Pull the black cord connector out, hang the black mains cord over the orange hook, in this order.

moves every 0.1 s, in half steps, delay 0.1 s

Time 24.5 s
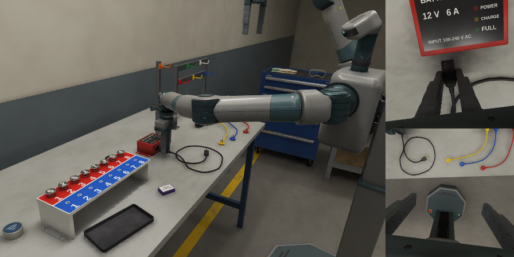C522 R570520602500600500561500579128e652475612 L476661569499600500546500589025e518579495

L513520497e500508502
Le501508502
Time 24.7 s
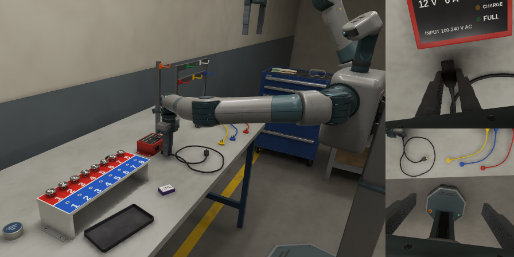C522 R569521603500600500561500579128e650477612 L478665568500600500546500589025e518580494

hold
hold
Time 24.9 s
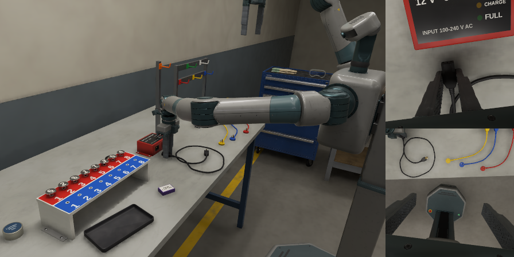C522 R568521604501600500561500579128e650477612 L478665568500600500546500589025e518580493

L502498499
hold
